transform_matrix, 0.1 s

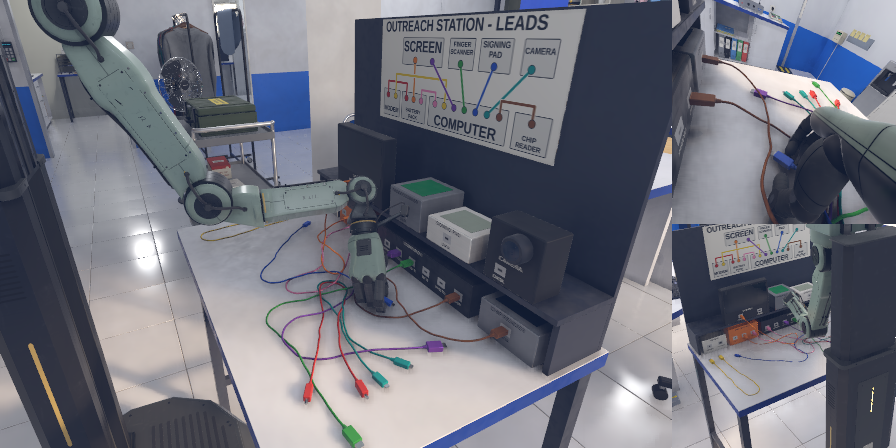R 579 -240 -2, 19 -13 -97, -55 -83 0, 17, tips 22 31 129, 23 83 131, 8 53 90, -13 48 80. Camera 172 -937 566, 35 84 -42, 92 -39 -1
matrix: 0.812 -0.551 0.192 0.579 -0.536 -0.835 -0.126 -0.240 0.230 0.000 -0.973 -0.002; gripper: 0.017; thumb: 0.022 0.031 0.129; index: 0.023 0.083 0.131; middle: 0.008 0.053 0.090; ring: -0.013 0.048 0.080

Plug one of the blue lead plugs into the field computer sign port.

matrix: 0.813 -0.549 0.193 0.579 -0.535 -0.836 -0.126 -0.240 0.230 -0.001 -0.973 -0.003; gripper: 0.016; thumb: 0.022 0.032 0.129; index: 0.023 0.081 0.131; middle: 0.008 0.052 0.090; ring: -0.013 0.049 0.080
